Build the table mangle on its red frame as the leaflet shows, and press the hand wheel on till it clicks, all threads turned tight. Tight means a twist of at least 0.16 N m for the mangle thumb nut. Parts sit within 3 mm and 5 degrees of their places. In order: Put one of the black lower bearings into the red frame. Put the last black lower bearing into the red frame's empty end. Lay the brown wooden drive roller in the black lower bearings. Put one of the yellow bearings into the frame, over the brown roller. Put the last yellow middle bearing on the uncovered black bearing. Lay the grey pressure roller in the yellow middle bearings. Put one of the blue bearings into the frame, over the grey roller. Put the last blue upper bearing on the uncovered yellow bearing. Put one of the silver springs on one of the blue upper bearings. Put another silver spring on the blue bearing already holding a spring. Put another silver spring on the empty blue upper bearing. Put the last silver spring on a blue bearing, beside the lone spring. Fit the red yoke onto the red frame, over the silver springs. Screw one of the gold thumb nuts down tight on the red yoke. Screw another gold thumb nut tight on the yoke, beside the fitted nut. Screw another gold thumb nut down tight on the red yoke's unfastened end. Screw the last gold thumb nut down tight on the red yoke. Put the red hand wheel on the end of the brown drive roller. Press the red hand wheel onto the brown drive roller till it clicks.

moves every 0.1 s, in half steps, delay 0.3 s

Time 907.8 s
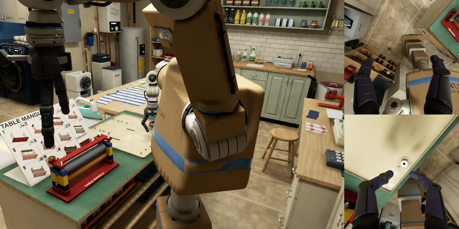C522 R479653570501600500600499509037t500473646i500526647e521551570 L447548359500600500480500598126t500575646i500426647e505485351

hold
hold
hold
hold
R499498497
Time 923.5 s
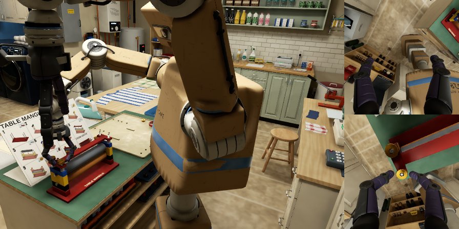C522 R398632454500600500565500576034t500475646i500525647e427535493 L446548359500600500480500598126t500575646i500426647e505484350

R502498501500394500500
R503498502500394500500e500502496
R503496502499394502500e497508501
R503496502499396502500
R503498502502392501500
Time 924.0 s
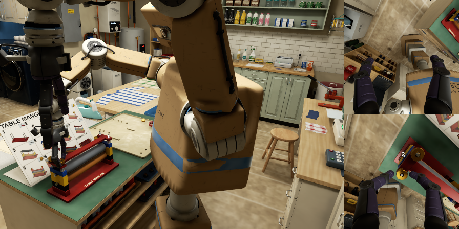C522 R398632454500600500480500598034t500475646i500525647e428535493 L446548359500600500480500598126t500575646i500426647e505484350

R503498499502398501500
R503496499500438500500
hold
hold
hold
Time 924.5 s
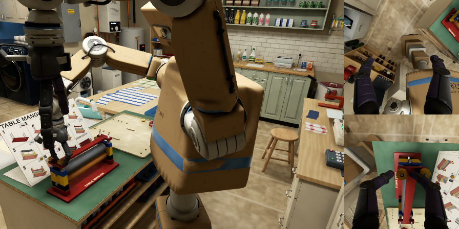C522 R398632454500600500409500541034t500475646i500525647e428532491 L446548359500600500480500598126t500575646i500426647e505483349

hold
Re497512501
R505498503
hold
hold
hold
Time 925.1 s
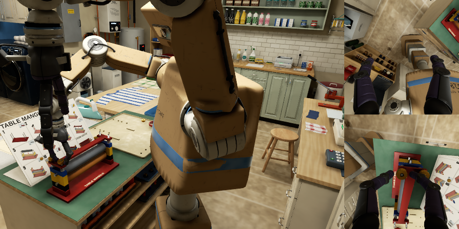C522 R398632454500600500408500540034t500475646i500525647e428533492 L446548359500600500480500598126t500575646i500426647e505484350

R502498501500502500500t500512500i500488500
R502498501500504500500
R503498502500506500500t500511500i500488500
R503498502499514502500t500502498i500494497
R502498501500548500500t500507496i500486494
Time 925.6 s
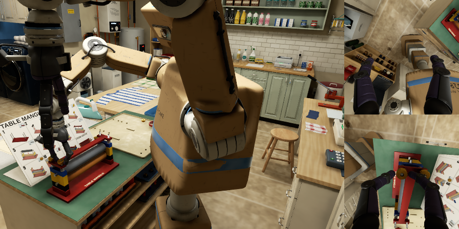C522 R398632454500600500409500541024t500480646i500521647e428533492 L446548359500600500480500598126t500575646i500426647e505484350

R503500502500584500500t500512494i500480490
R503498502498602499500
R503496502498608499500t500514495i500480492
R503496502500606500500
R503498502500606500500
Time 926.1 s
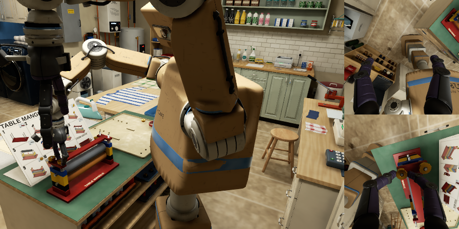C522 R398632454500600500435500576021t500481646i500518647e427535493 L446548359500600500480500598126t500575646i500426647e505484350

R503498502500608500500
R503496502501608498500
R503496502501604498500e498512495
R503498502500604500500e499506497
R503498502500604500500e501496494
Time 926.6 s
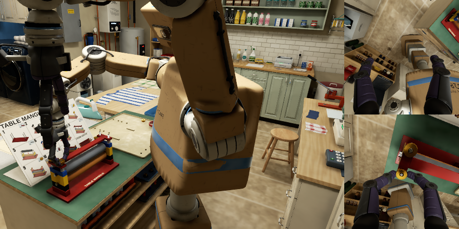C522 R398632454500600499529501596021t500481646i500518646e426541496 L446548359500600500480500598126t500575646i500426647e505484350

R503496502500606500500
R503496502500608500500e500502491
R503498502500608500500e500500496
R505496503500606500500e500502496
R505496503499606497500e500502496
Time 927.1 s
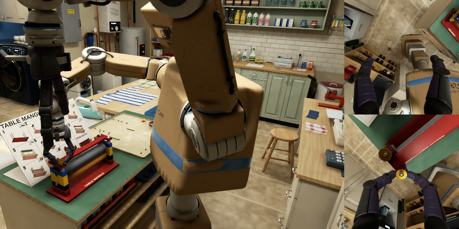C522 R398632454500600499598500519021t500481646i500518646e426543496 L446548359500600500480500598126t500575646i500426647e505484350

R503498502499606497500
R503498502500608500500e500500496
R505498503500606500500
R505496503500608500500e500502496
R503498502498608499500e501496494
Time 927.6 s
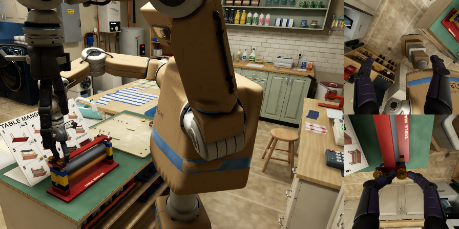C522 R398633454500600499577500436021t500481646i500518646e426543496 L446548359500600500480500598126t500575646i500426647e505484350

R503498502498606499500
R506496501498608499500e500500496
R506498501500606500500
R504498500501606498500e500500491
R504498500498608499500e501496494
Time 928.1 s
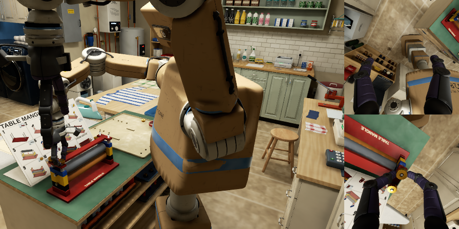C522 R398632454500600499478499403021t500482646i500519647e426543497 L446547359500600500480500598126t500575646i500426647e505484349

R504498500500604500500
R503496502500596500500e498514499
R504498500498562499500
R504498500500524500500
R503496502500504500500
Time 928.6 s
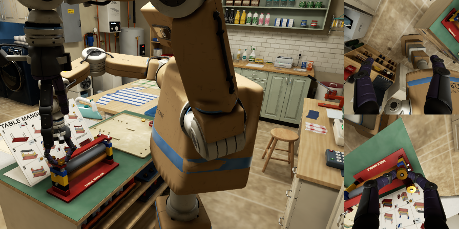C522 R398633454500600500411500455021t500482646i500519647e426543496 L446548359500600500480500598126t500575646i500426647e505484349

hold
Rt500510496i500484494
R504498500500498500500t500504499i500495499
R504498500500488500500t500499500i500501500
R503498502500452500500t500497500i500503500
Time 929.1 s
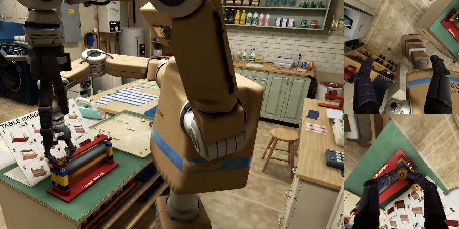C522 R398633454500600500404500472021t500482646i500519647e426544497 L446548359500600500480500598126t500575646i500426647e505483349

R502498501499414502500t500495500i500504500e503480490
R503496499499396502500t500493500i500505499
R504496500500392500500t500496500i500503499
R504498500500394500500
R502496501499392502500
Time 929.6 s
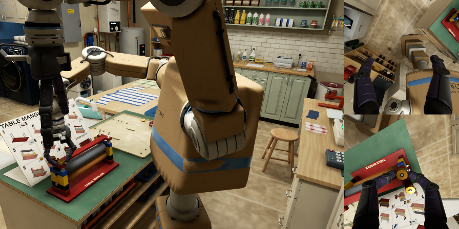C522 R398633454500600499425499434029t500478646i500523647e426542496 L446547359500600500480500598126t500575646i500426647e505483349

R503496502500392500500
R502496501502394501500i500499500
R502498501502394501500
R503498502499394502500e500500496
R503498502500394500500e499508502
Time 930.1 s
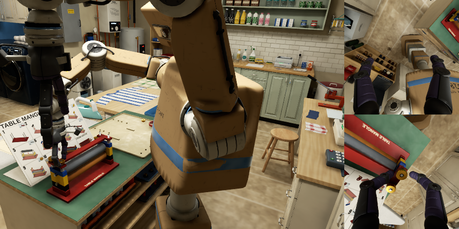C522 R398632454500600499515499401035t500475646i500526646e427537494 L446548359500600500480500598126t500575646i500426647e505483349

R503498502500394500500
R504496500500394500500e500502496
R503496502499392502500e497508501
R502498501501394503500
R502498501502394501500e500502491
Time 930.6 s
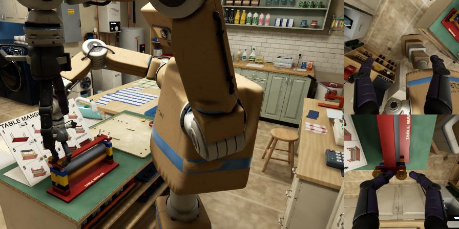C522 R398632454500600499595499468034t500474646i500525646e427535493 L446547359500600500480500598126t500575646i500426647e505484350

R504496500500392500500
R503498502500394500500e499504497
R503498502499394502500e499506497
R502498501499394502500e499506497
R503496502502394501500e500502496
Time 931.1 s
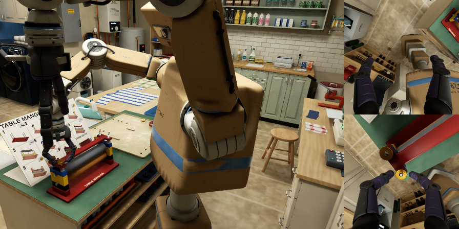C522 R398632454500600500579500562034t500474646i500525646e427535493 L446548359500600500480500598126t500575646i500426647e505483349

R503496502502394501500e499504493
R504498500500392500500e500502496
R502498501500394500500e499504497
R502498501500392500500e499504497
R502498501500392500500
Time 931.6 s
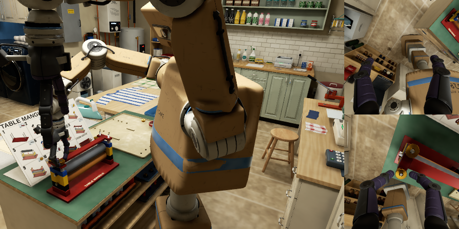C522 R398632454500600500501500600034t500474646i500525646e427535493 L446548359500600500480500598126t500575646i500426647e505484349

R503498502499394502500
R503496502499402502500
R503496502500436500500
R502496501500478500500
hold
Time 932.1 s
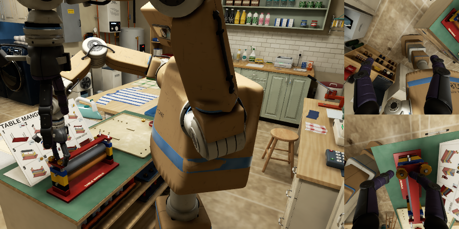C522 R398633454500600499417500556034t500474646i500525646e428534493 L446548359500600500480500598126t500575646i500426647e505483349

R502498501500500500500
hold
hold
R503498502500504500500t500506500i500495500
R503498502500506500500t500512500i500489500
R503496502500506500500t500512500i500489500
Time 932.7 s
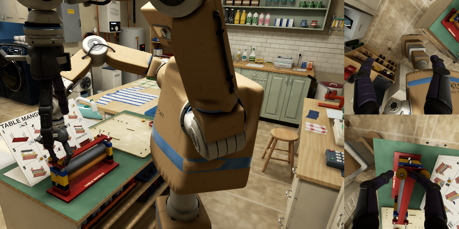C522 R398633454500600499408500539034t500474646i500525646e428532492 L446548359500600500480500598126t500575646i500426647e505483349

R503496502500514500500t500501499i500499499
R502498501500548500500t500504497i500492496
R502498501500586500500t500509495i500485493
R503498502500602500500t500513495i500482493
R503496502500604500500t500512495
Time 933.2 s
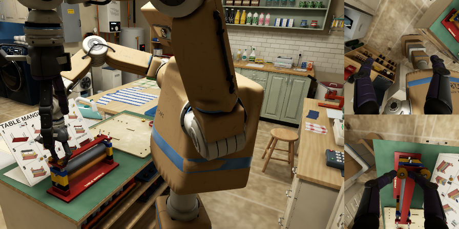C522 R398632454500600500411500545023t500481647i500521648e428532492 L446548359500600500480500598126t500575646i500426647e505483349

R503496502500608500500t500513495i500482494
R503496502500608500500
R503496502500604500500
R503498502500606500500
R503496502500606500500
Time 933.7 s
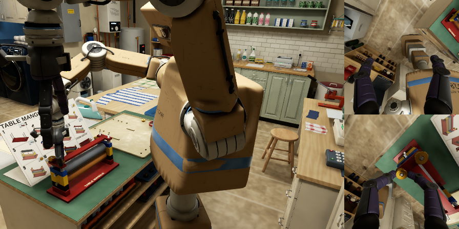C522 R398633454500600499489501599021t500481646i500519646e426539495 L446548359500600500480500598126t500575646i500426647e505483349

R503496502500606500500e499510497
R503498502500608500500e500502496
R503496502500606500500e500500496
R503496502500606500500e500500496
R503498502501606498500e500500496
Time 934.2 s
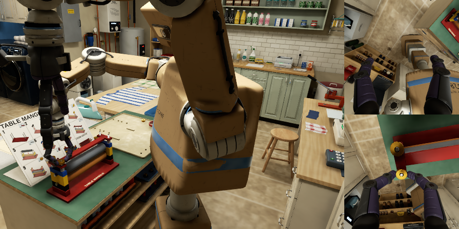C522 R398633454500600499570501571021t500481646i500518646e426543496 L446548359500600500480500598126t500575646i500426647e505484349

R505496503499606497500e500502496
R505496503500608500500
R505498503500606500500e500502496
R505498503498604499500
R505496503500604500500e500502496
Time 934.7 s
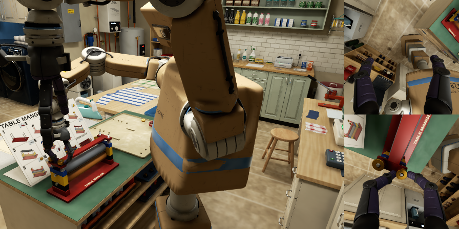C522 R398633454500600499598500479021t500481646i500518646e426543496 L446548359500600500480500598126t500575646i500426647e505484349

R505498503500606500500e501496489
R505498503500606500500
R506496501498606499500e500500496
R506498501498606499500
R504498500498606499500e500502496
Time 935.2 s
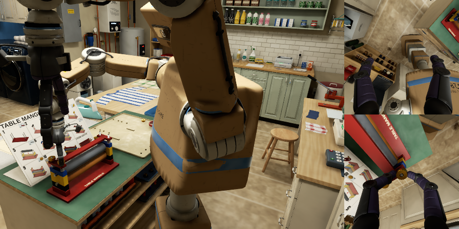C522 R398633454499600500536500407021t500481646i500519646e426543496 L446548359500600500480500598126t500575646i500426647e505484349

R504496500498606499500e501496494
R506496501500604500500e500500496
R504498500500606500500e500504491
R504498500498600499500e500502496
R504496500498562499500
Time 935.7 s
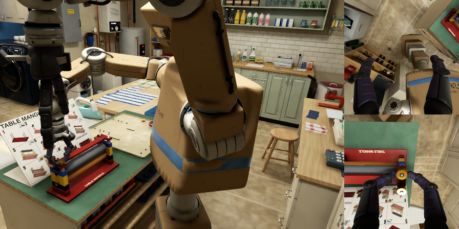C522 R398633454500600499443499418021t500482646i500519646e426543496 L446548359500600500480500598126t500575646i500426647e505484349

hold
R504498500500504500500
hold
hold
R504496500500496500500t500509497i500486495
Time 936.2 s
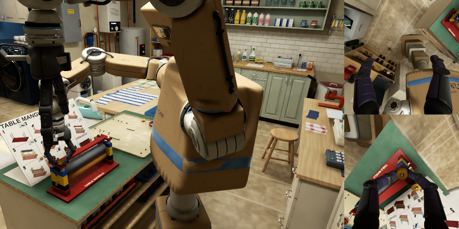C522 R398633454500600499404500472021t500482646i500519647e426543496 L446548359500600500480500598126t500575646i500426647e505484349

R504496500500486500500t500503499i500495498
R504498500500452500500t500499500i500501500
R503498499500416500500t500497500i500503500
R502496501500398500500t500495500i500504500
R502496501502392501500t500494500i500504500e505478487
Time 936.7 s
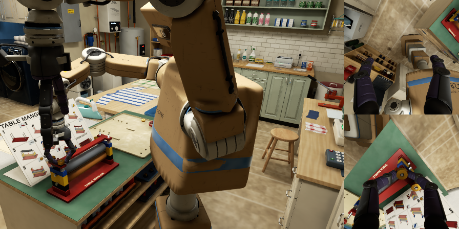C522 R398633454500600499405500468022t500482646i500520647e426543496 L446548359500600500480500598126t500575646i500426647e505484349

R503498502500392500500i500503500
R503496502500394500500i500501500
R502496501499394502500
R502498501499394502500
R503496502502394501500e501498494
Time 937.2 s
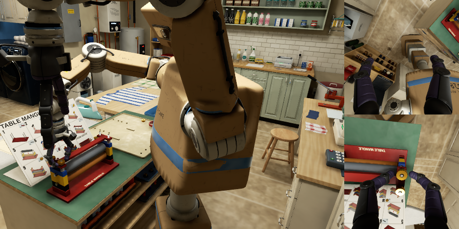C522 R398633454500600500466500406034t500475646i500525647e427538494 L446548359500600500480500598126t500575646i500426647e505484350

R503496502502392501500e498508495
R503498502500394500500
R502498501500394500500e500502496
R504498500500394500500e499506497
R504498500500392500500
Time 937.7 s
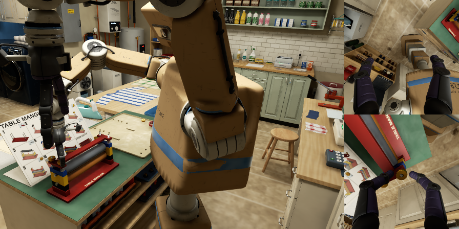C522 R398633454500600500560500420034t500474646i500525647e427536494 L446548359500600500480500598126t500575646i500426647e505484349

R503498502501392503500e500502496
R502496501501394503500e498508499
R503498502500394500500
R502498501500392500500e500502496
R502496501500394500500e498508499
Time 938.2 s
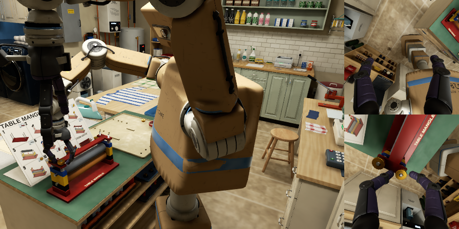C522 R398633454500600500600500508034t500474646i500525647e427536493 L446548359500600500480500598126t500575646i500426647e505484350

R503496502500396500500
R503498502499392502500e500502496
R504498500499394502500
R503498502500392500500e500502496
R502496501502394501500e498508495
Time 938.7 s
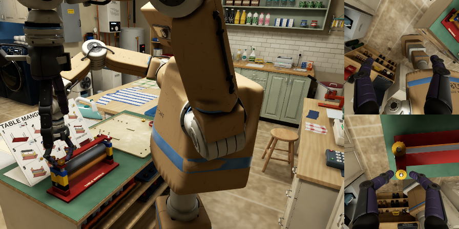C522 R398633454500600499548500588034t500474646i500525647e427536493 L446547359500600500480500598126t500575646i500426647e505483349

R502498501501394503500
R502498501499394502500
R502496501500392500500
R503496502500400500500
R504496500500438500500
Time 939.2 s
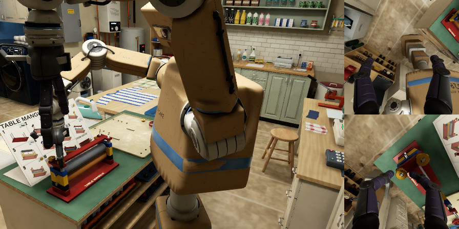C522 R398633454500600500453500588034t500474646i500525647e427535493 L446548359500600500480500598126t500575646i500426647e505484349

hold
hold
hold
R503498502500504500500t500511500i500488500
R503498502500506500500
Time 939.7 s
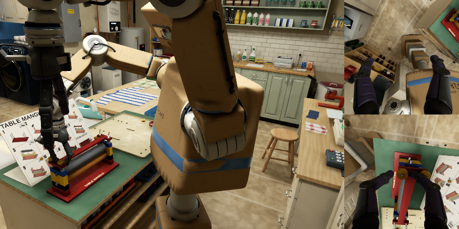C522 R398633454500600500408500539034t500474646i500525647e429531491 L446548359500600500480500598126t500575646i500426647e505484349

R503498502500506500500t500512500i500488500
R503498502500514500500t500501498i500495497
R503500502500548500500t500505496i500487493
R502500501500584500500t500510494i500480490
R503498502500604500500i500481492
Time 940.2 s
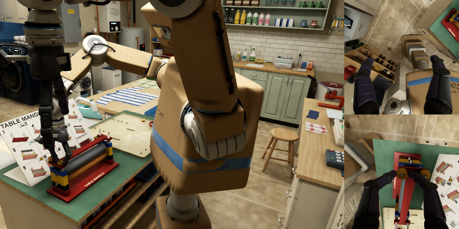C522 R398633454500600499409500542022t500481647i500520648e429532491 L446548359500600500480500598126t500575646i500426647e505484349

R503496502500608500500t500512496
R503496502500606500500
R504496500500606500500
R503496502500608500500
R503496502500606500500
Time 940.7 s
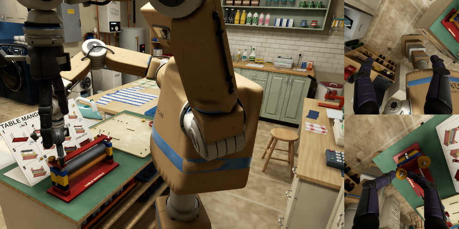C522 R398633454500600500460500592021t500481645i500518646e427536493 L446548359500600500480500598126t500575646i500426647e505484349

R503496502500608500500
R503496502500608500500
R503498502500604500500e499508497
R503498502500604500500e500500496
R503496502500604500500e500500496
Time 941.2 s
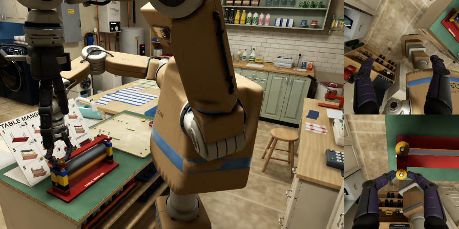C522 R398633454500600499556501583021t500481646i500518646e426542496 L446548359500600500480500598126t500575646i500426647e505484349

R503496502501606498500e500500496
R503496502499608497500
R503496502500606500500e500502496
R503498502500606500500e500500496
R503496502500606500500e500500496
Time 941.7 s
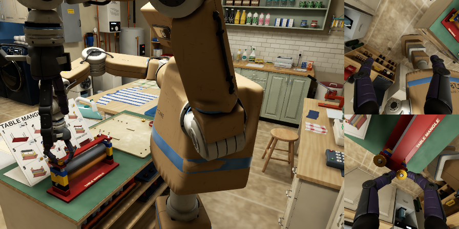C522 R398633454500600500599500489021t500481646i500518646e426544496 L446548359500600500480500598126t500575646i500426647e505484349

R505496503498606499500e501496494
R505498503498606499500
R505496503500608500500e500502491
R505496503501606498500e500500491
R503496502498606499500e500500496
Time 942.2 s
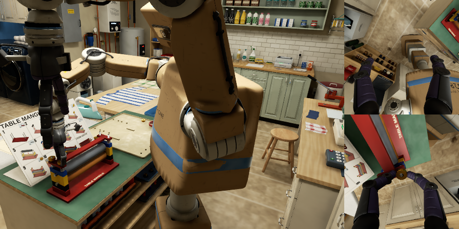C522 R398633454500600499555500417021t500481646i500518646e426543496 L446548359500600500480500598126t500575646i500426647e505484350

R503498502498608499500e500502496
R505498503500608500500e500502496
R506496501500604500500e500500496
R504496500498606499500
R504498500498600499500e499510497
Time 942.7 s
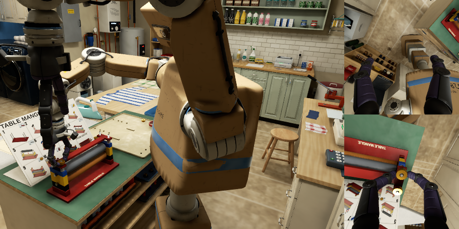C522 R398633454500600500459499409021t500481645i500519646e426543496 L446548359500600500480500598126t500575646i500426647e505484349

R503498502500562500500
R504496500500522500500
hold
hold
R503496502500496500500t500509497i500486496
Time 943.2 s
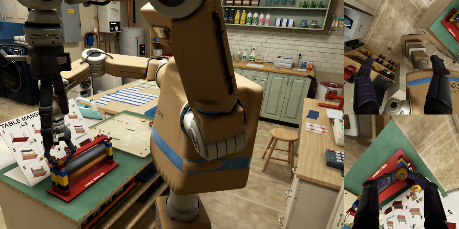C522 R398633454500600500404500472021t500482645i500519646e426544496 L446548359500600500480500598126t500575646i500426647e505484349

R503496502500488500500t500503499i500495499
R504496500500452500500t500499500i500501500
R504498500499414502500t500497500i500503500
R503498499499396502500t500495500i500503499
R503498502502392501500
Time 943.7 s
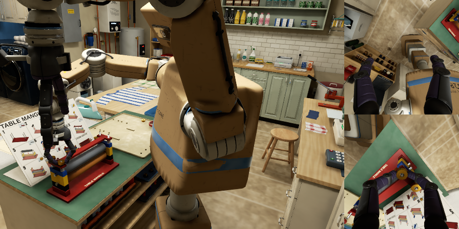C522 R398633454500600499405500469022t500481645i500520647e426544496 L446548359500600500480500598126t500575646i500426647e505484349

R502496501502392501500i500502500
R502496501500394500500t500499500e505478487
R502496501500392500500t500499500
R503498502500392500500i500501500
R504498500499396502500t500499500
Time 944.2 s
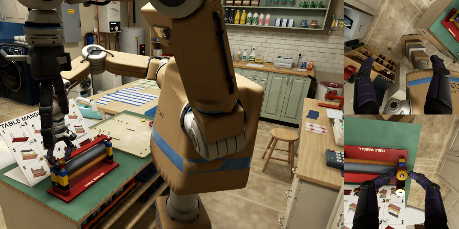C522 R398633454500600500475500403031t500476646i500524646e427539494 L446548359500600500480500598126t500575646i500426647e505484350

R503496502499394502500e499502497
R503496502500394500500e498508499
R502498501500394500500
R502498501502392501500e500504496
R504498500501396503500e497510501
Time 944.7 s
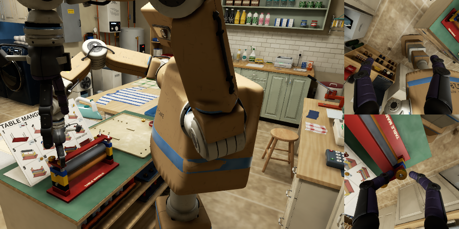C522 R398633454500600499561500421033t500475646i500525646e427536494 L446548359500600500480500598126t500575646i500426647e505484349

R503498502500392500500
R502496501500392500500e500502496
R502496501500394500500
R503498502499394502500e500502496
R503498502499394502500e498506499
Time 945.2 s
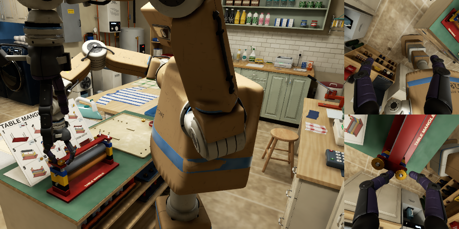C522 R398633454500600499600500508033t500475646i500525646e427536493 L446547359500600500480500598126t500575646i500426647e505484349

R503498502502394501500
R503496502502392501500e500502496
R503496499499392502500e498508499
R503498502500392500500
R503498502500396500500e500502496
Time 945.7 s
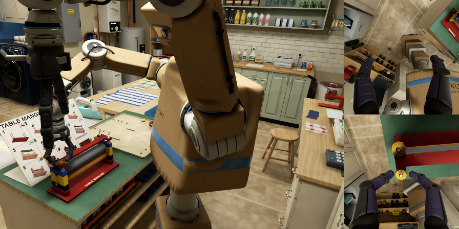C522 R398633454500600500548500588033t500475646i500525646e427536493 L446547359500600500480500598126t500575646i500426647e505483349

R504498500500392500500e498510499
R502498501500394500500
R502496501499392502500
R502496501499400502500
R503496502500438500500
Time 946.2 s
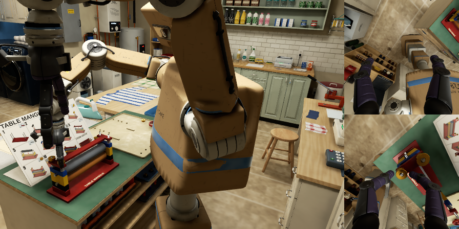C522 R398633454500600500453500588033t500475646i500525646e427536493 L446548359500600500480500598126t500575646i500426647e505484349

R503498502500478500500
hold
hold
R503498502500504500500t500505500i500494500
R504496500500506500500t500511500i500488500
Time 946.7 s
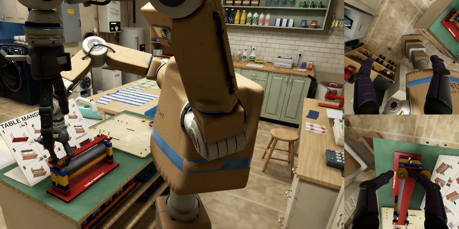C522 R398633454500600499408500539034t500475646i500525646e428533492 L446548359500600500480500598126t500575646i500426647e505484349

R503496499500508500500t500511500i500488500
R502498501500514500500t500499500i500499499
R502498501500548500500t500501498i500494497
R503498499500586500500t500505497i500489495
R504498500500604500500t500508497i500488496
